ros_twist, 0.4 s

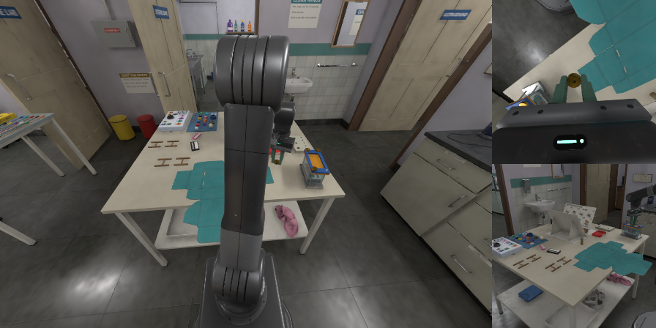R 477 -184 211, 0 1 -100, 48 88 0, 23. Base. Head -4 40. Camera -84 -7 674, 76 -5 -64, -7 -100 0

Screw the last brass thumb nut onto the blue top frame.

twist: {linear: {x: 0.008, y: -0.239, z: -0.025}, angular: {x: 0.02, y: 0.00, z: -0.39}}
gripper: {position: 0.000}
cmd_vel: {linear: {x: 0.000, y: 0.000}, angular: {z: 0.000}}
head: {pan: 0.00, tilt: 0.00}
